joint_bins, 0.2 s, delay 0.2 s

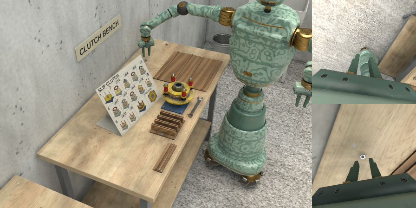R joints 102 88 -133 55 -88 73 -118, 267 -734 47, 0 0 -100, -86 50 0, 30. L joints 86 80 -76 118 131 -118 -77, 371 390 216, 0 0 -100, 42 -91 0, 27. Torso joints 407. Base. Camera 1834 631 1273, -60 -49 -63, -63 78 -1

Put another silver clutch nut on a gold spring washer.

126 126 127 126 132 127 127 69 128 128 128 128 128 128 128 64 128 128 128 128
